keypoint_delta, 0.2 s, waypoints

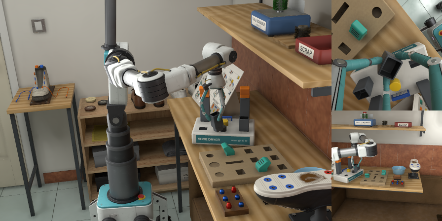R 181 736 1681, 3 100 1, -41 0 91, 37, tips 0 -17 197, 26 12 200, -26 14 200. Base. Camera 888, -2 38 92, 100 5 0

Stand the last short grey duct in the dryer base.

R478505547447500516492497496t500509497i475491493m525492493 B500500500
